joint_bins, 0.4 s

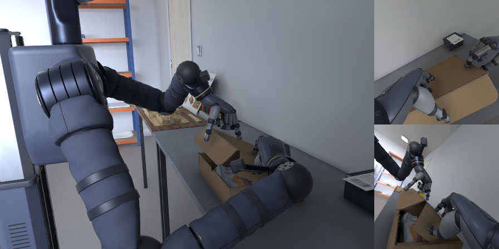R joints 14 30 -2 99 110 -71 -53, 491 -156 140, 7 77 -63, 36 57 74, 22, tips 15 21 124, 15 73 126, 6 43 73, -10 41 64, -21 39 58. L joints 62 21 -61 121 42 -102 83, 461 -14 170, -8 -24 -97, -100 1 8, 64, tips 15 8 124, 15 -99 126, 7 -43 74, -10 -40 66, -21 -39 60. Torso joints 641. Base. Camera 136 -804 433, 25 94 -25, 96 -27 -4

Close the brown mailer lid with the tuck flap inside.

128 128 128 128 128 128 128 55 128 128 128 128 127 127 128 128 128 128 128 128 128 128 128 125 128 125 127 123 131 128 169 128 128 128 128 128 128 128 128 128 128 128 128 128 128 128 128 128 128 128
